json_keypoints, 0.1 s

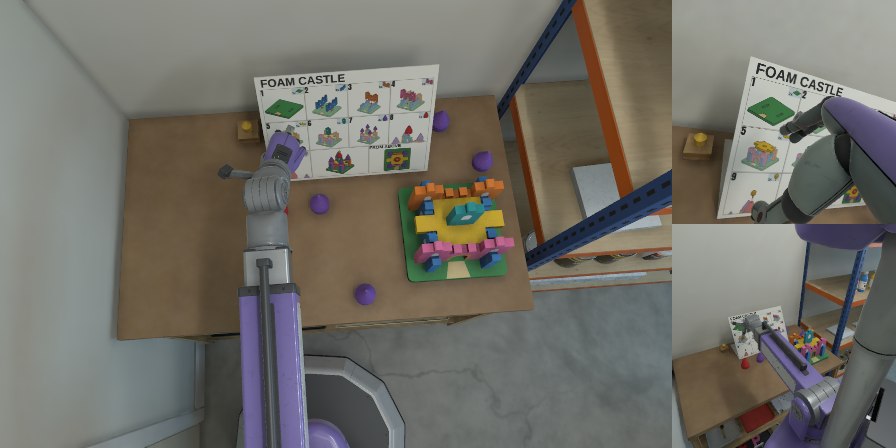R 680 -260 1047, 33 6 -94, 63 -76 17, 77, tips 15 1 122, 24 93 122, 7 94 123, -8 31 78, -18 32 70. Base. Camera 223 -184 2004, 25 -12 -96, -45 -89 0
{"arm": {"points": [641.0, -266.6, 1160.6, 649.5, -223.0, 1039.0, 710.9, -296.4, 1055.7], "thumb": [15.2, 1.4, 121.7], "index": [24.0, 93.2, 122.1], "middle": [6.8, 93.9, 123.0], "ring": [-8.3, 31.5, 78.1], "little": [-18.0, 32.5, 70.1]}, "base": [0.0, 0.0, 0.000]}

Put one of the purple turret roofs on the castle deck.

{"arm": {"points": [640.8, -266.5, 1160.7, 649.2, -222.7, 1039.2, 710.7, -296.1, 1055.9], "thumb": [14.7, 1.4, 121.5], "index": [23.9, 93.3, 121.9], "middle": [6.7, 93.2, 123.0], "ring": [-8.2, 31.2, 76.9], "little": [-17.8, 32.7, 70.6]}, "base": [-20.0, -44.2, -0.002]}
